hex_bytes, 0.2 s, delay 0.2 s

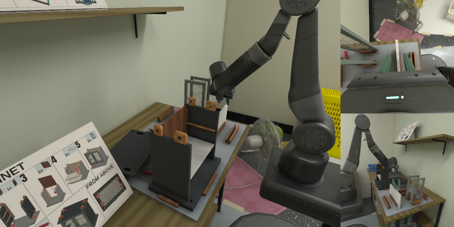R 267 443 937, 29 83 48, 85 0 -52, 34. Base. Camera 614, -1 48 88, 100 2 0

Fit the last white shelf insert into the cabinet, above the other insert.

7658038DB800800800B02800800800
